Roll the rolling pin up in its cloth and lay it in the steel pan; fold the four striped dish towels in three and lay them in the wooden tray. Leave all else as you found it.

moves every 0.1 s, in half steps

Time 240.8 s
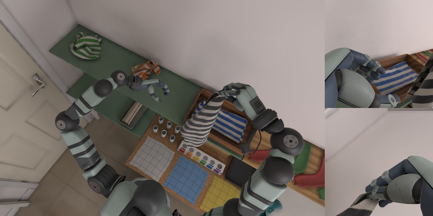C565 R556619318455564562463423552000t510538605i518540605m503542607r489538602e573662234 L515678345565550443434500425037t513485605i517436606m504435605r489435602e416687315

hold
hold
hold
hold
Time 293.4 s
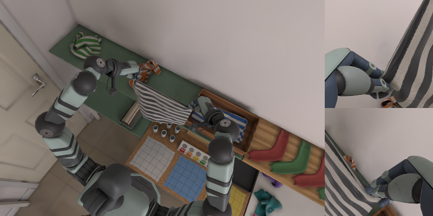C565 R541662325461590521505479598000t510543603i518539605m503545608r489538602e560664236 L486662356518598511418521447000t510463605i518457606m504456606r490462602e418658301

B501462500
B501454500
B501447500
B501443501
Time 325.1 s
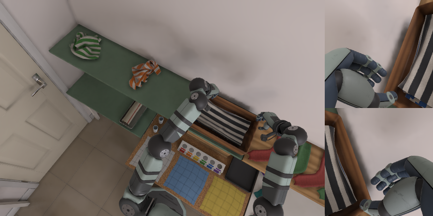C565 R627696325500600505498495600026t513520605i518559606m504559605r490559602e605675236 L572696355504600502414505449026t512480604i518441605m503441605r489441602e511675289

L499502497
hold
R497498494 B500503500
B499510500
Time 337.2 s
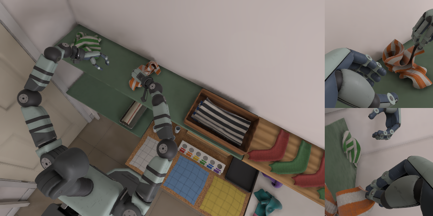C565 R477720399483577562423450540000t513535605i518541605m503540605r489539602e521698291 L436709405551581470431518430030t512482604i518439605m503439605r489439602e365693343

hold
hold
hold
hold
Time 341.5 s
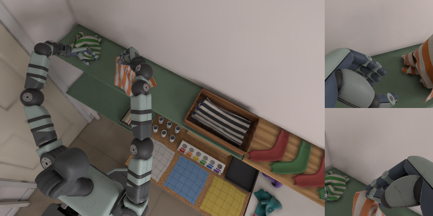C565 R466672392428564528525486596000t513536604i518541605m503540605r490538602e495679288 L420709412565564460444505417030t512482604i518439605m503439605r489439602e367694344

R501502489 L506498494
hold
hold
hold
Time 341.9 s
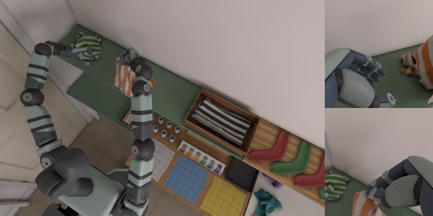C565 R466672391428564528525486596000t513536604i518541605m503540605r490538602e496678287 L420709412565564460444505417030t512482604i518439605m503439605r489439602e367694344

hold
hold
hold
hold
hold
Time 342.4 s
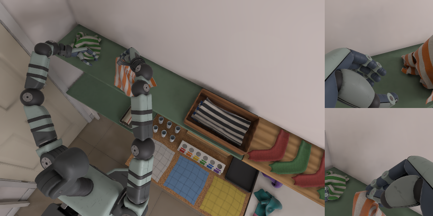C565 R466672391428564528525486596000t513536604i518541605m503540605r490538602e496678287 L420709412565564460444505417030t512482604i518439605m503439605r489439602e367694344

hold
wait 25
L504502493
L513518484496498495500
L520534475491494488500
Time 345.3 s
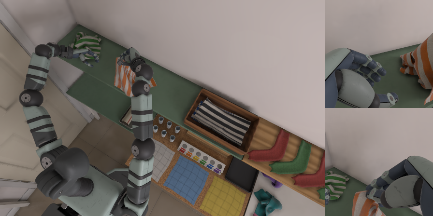C565 R466672391428564528525486596000t513536604i518541605m503540605r490538602e496678287 L422711410567562459445504417030t512482604i518439605m503439605r489439602e365696344

L522540471490490485500
L522536468490488485500
L523534469491488486500
L526536469491490486500
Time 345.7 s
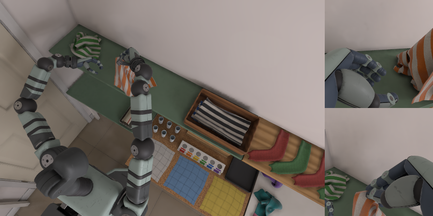C565 R466672391428564528524486596000t513536604i518541605m503540605r490538602e496678287 L426718406575553461452504413030t512482604i518439605m503439605r489439602e351711341

L529538468489490487500
L528538469489490487500
L527538471490490485500
L524536472491492486500
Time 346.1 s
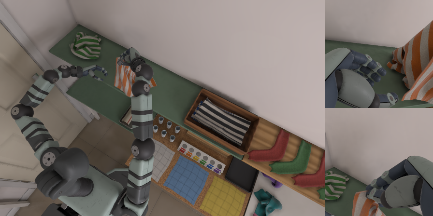C565 R466672391428564528525486596000t513536604i518541605m503540605r490538602e496678287 L433727399584540463459501409030t512482604i518439605m503439605r489439602e344719336

L513522480493494492500
L506506489497498496500
hold
hold
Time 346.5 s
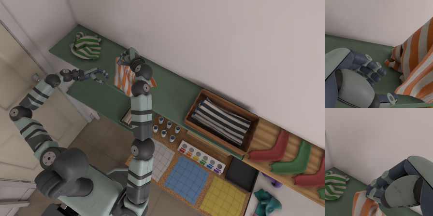C565 R466672391428564528525486596000t513536604i518541605m503540605r490538602e496678287 L434729398585537463461500408030t512482604i518439605m503439605r489439602e342721334

hold
hold
L499498497
hold
hold
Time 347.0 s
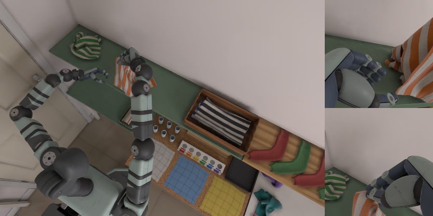C565 R466672391428564528525486596000t513536604i518541605m503540605r490538602e496678287 L434729398585537463460500408030t512482604i518439605m503439605r489439602e342721334

hold
hold
hold
hold
hold
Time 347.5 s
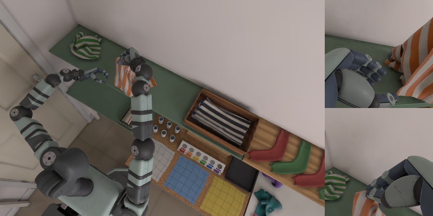C565 R466672391428564528525486596000t513536604i518541605m503540605r490538602e496678287 L434729398585537463460500408030t512482604i518439605m503439605r489439602e342721334

L508502493
L516506491
L522508489
L521510491
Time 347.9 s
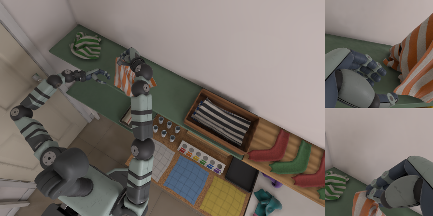C565 R466672391428564528525486596000t513536604i518541605m503540605r490538602e496678287 L436730397585537463460500408030t512482604i518439605m503439605r489439602e342721335

L522510489
L522510489
L522508489
L520508488
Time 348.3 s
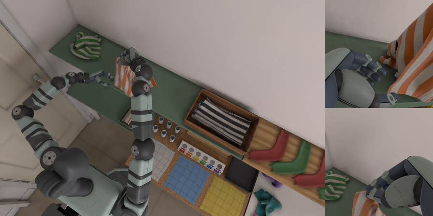C565 R466672391428564528525486596000t513536604i518541605m503540605r490538602e496678287 L441733396585537463460500408030t512482604i518439605m503439605r489439602e343722336

L520506488
L522508489
L522508489
L520506488
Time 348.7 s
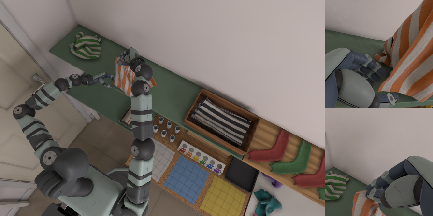C565 R466672391428564528525486596000t513536604i518541605m503540605r490538602e496678287 L445735394585537463460500408030t512482604i518439605m503439605r489439602e345722337

L512502491
hold
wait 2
R501500494
L502498496
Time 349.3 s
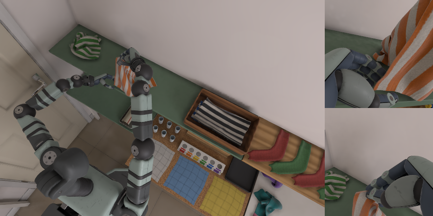C565 R466672391428564528525486596000t513536604i518541605m503540605r490538602e496678287 L447736393585537463460500408030t512482604i518439605m503439605r489439602e345722337

Lt500499500i500501500m500501500r500502500
Lt500496500i500504500m500505500r500505500
Lt500495500i500505500r500506500
Li500505500m500505500r500506500
Lt500496500i500505500m500505500r500506500
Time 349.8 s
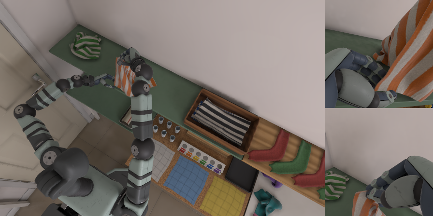C565 R466672391428564528525486596000t513536604i518541605m503540605r490538602e496678288 L447736393585537463460500408021t512478604i518444605m503444605r489445602e345722337

Lt500496500i500505500m500505500r500506500
Li500505500m500505500r500506500
Lt500496500i500505500m500505500r500506500
Lt500496500i500505500m500505500r500506500
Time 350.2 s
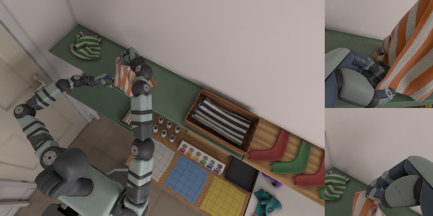C565 R466672391428564528525486596000t513536604i518541605m503540605r490538602e496678288 L447736393585537463460500408011t513474604i518450605m503450605r489452603e345722337

Lt500496500i500505500m500505500r500506500
Lt500496500i500506500m500506500
Lt500496500i500506500m500505500
Lt500496500
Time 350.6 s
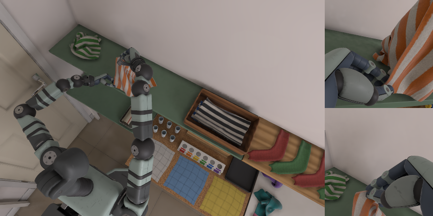C565 R466672391428564528525486596000t513536604i518541605m503540605r490538602e496678288 L447736393585537463460500408000t513469604i518456606m503457606r489458603e345722337

Lt500496500i500505498m500504499r500503499
Lt500495500i500505499m500505500r500504499
Lt500494500
Lt501489496i499507497m501503498
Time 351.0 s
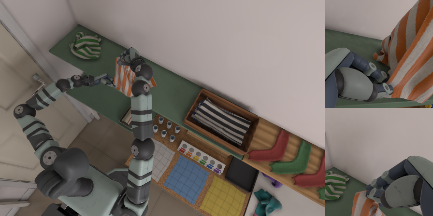C565 R466672391428564528525486596000t513536604i518541605m503540605r490538602e496678288 L447736393585537463460500408000t512469606i518459605m503460607r489461602e345722337

Lt503477490i498514494m501507496
Lt504467483i496520490m502510494
Lt505468482i497520489m502510494
hold
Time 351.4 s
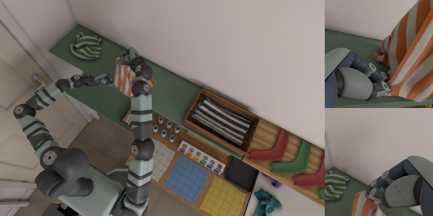C565 R466672391428564528525486596000t513536604i518541605m503540605r490538602e496678288 L447736393585537463460500408000t512466605i518459605m503463605r489462602e345722337

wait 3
Lt504470483
hold
R507498488 L500492496503500504500
R518496475500500496500 L501474494508504511500
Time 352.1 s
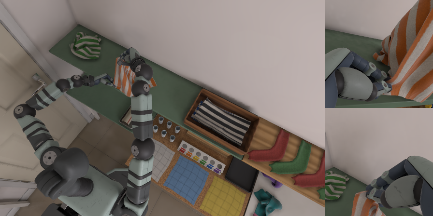C565 R466672391428564528525486596000t513536604i518541605m503540605r490538602e497678287 L447736393585537463460500408000t512465604i518458605m503463604r489462602e345722337

R530490462502502492500 L503456490514506517500e516484513
R534488453502502492500 L504450488516506520500e519480515
R534488453502500492500 L502452488516506520500
R532490458501500494500 L501450489515508519500
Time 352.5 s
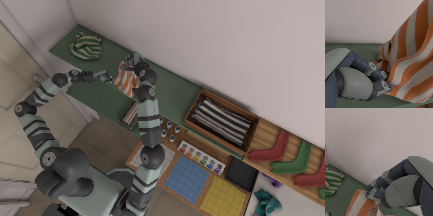C565 R473671383432567529524483596000t513537604i518541605m503540605r490538602e507672279 L447727392577553465456504410000t512465604i518458605m503463604r489462602e348718340

R530492462501502494500 L501452489515506519500
R532492462500502491500 L504450488516506517500
R534490462499502490500 L506448485516506517500
R535488460499502490500 L507446483516504517500
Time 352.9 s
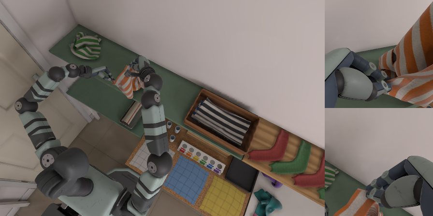C565 R480669376437571530525482595000t513537604i518542605m503540605r490538602e513668271 L447717390568566468451508413000t512464604i518458605m503463604r489462602e353710342

R535490460500500491500 L509448484517504518500
R535492460500500491500 L509448484517504518500
R536492463499502493500 L509450484515504519500
R536490463499502490500 L506448485515506519500t504472484
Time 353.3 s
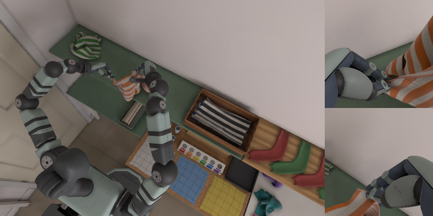C565 R486668370441575530524480595000t513537604i518542605m503540605r490538602e517666264 L448708388559577474448511415000t513463604i518459605m503463604r489462602e359700342

R533490463499502490500 L506448485516506517500
R532490462500502491500 L507450483516504517500
R533492463499502493500 L509450482516504517500
R530492466499500493500 L512450482517504516500e532442479
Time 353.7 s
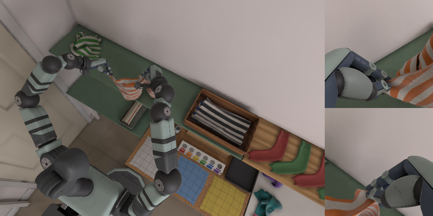C565 R493666363446579531524479595000t513537604i518542605m503540605r490538602e519664258 L449698386548586481444513418000t513463604i518458605m503463604r489462602e366689341

R527494471500500491500 L515452481516502513500e526444473
R526494473500500491500 L515452481517502511500e527446471
R524494472499500493500 L515452481517502511500e530450473
R524492472499500493500 L515452481516502513500e533450468
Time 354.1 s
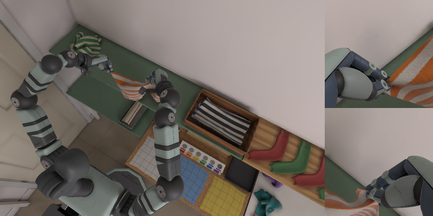C565 R500665357451582531523478595000t513537604i518542605m503540605r490538602e521663253 L452687383538592492440518422000t513462604i519458605m503463604r489462602e371678335

R524494472499498493500 L517454482514502512500e536452467
R524494472499498493500 L518454480514504512500
R525494475499500493500 L516454479515502510500
R523494474499500493500 L515454481517502511500
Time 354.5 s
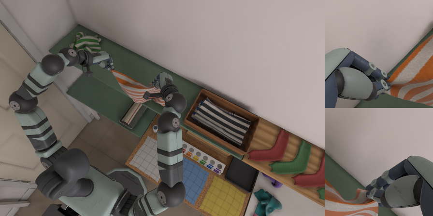C565 R505664352455584530521477595000t513537604i518542605m503540605r490538602e521662249 L455677379530596501437521425000t513462603i519458605m503463604r489462602e378669328

R523494474500500491500 L515452481516502513500
R523494474500500491500 L515452481516502513500e546462457
R524494472499500493500 L515454481516502513500
R524494472499500493500 L513454480514502512500
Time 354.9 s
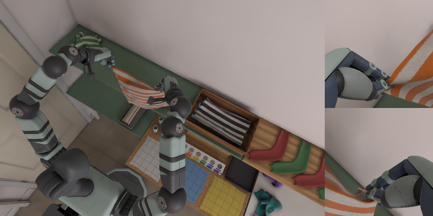C565 R511663347460587530520476595000t513537604i518542605m503540605r490538602e522661245 L457668377521597512434523428000t513462603i519458606m503463604r489462602e387661319

R519494476499500493500 L513460484513502509500
R509496487 L507480490
hold
hold
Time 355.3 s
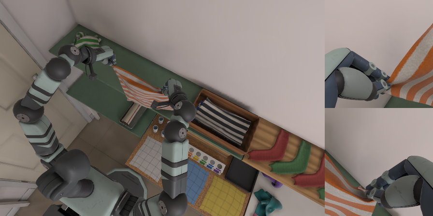C565 R514662344463588530519476595000t513537604i518542605m503540605r490538602e522660243 L460662374517597518433524430000t513462603i519458606m503463604r489462602e393658315

R495500502
L496498498
hold
R499496497
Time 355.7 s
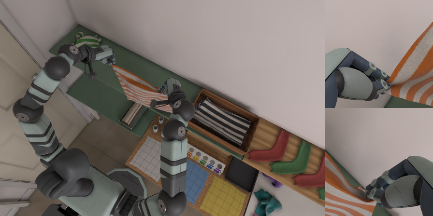C565 R513662345463588529519476595000t513537604i518542605m503540605r490538602e522660243 L459663375517597517433524430000t513462603i519458606m503463604r489462602e393658315

R496496498
hold
hold
hold
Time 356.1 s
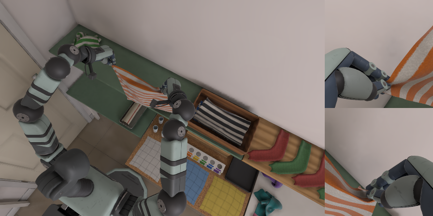C565 R513662345463588530519476595000t513537604i518542605m503540605r490538602e521660243 L459662375517597517433524430000t513462603i519458606m503463604r489462602e393658315

hold
hold
hold
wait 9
R499500497502500501500
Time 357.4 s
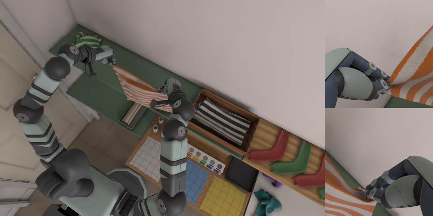C565 R513662345463588530519476595000t513537604i518542605m503540605r490538602e521660243 L459662375517597517433524430000t513462603i519458606m503463604r489462602e393658315

R500500496503504506500 L497500496500496500500
R504500493504510514500 L497498496500488500500
R505502491507516517500 L500498496502482501500
R506502492508516518500 L501496494502482501500e517492482
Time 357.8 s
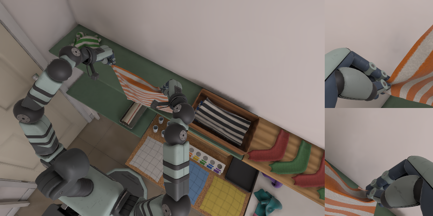C565 R514662344457583536529475592000t513537604i518542605m503540605r490538602e525662240 L459663375515597519439524425000t513462603i519458606m503463604r489462602e394658314

R506500492508516518500 L501496494500482500500
R506502492506516519500 L499498497500482500500
R504502493506516519500 L498498499500482500500
R501502494507516517500 L498498499500482500500
